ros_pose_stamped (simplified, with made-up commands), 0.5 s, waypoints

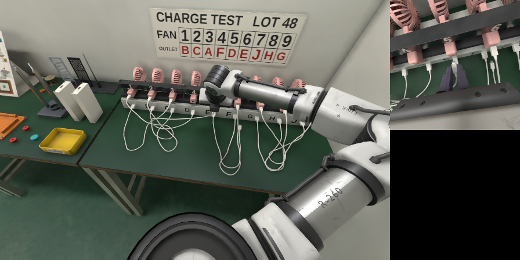R 773 -101 880, 49 -9 -87, -18 -98 0, 11. Base. Camera 248 -3 1344, 66 -2 -75, -4 -100 0
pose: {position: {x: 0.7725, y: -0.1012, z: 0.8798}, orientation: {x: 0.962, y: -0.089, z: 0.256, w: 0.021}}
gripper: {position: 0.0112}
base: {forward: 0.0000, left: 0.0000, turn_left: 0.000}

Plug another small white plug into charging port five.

pose: {position: {x: 0.7919, y: -0.1054, z: 0.8791}, orientation: {x: 0.962, y: -0.089, z: 0.256, w: 0.022}}
gripper: {position: 0.0000}
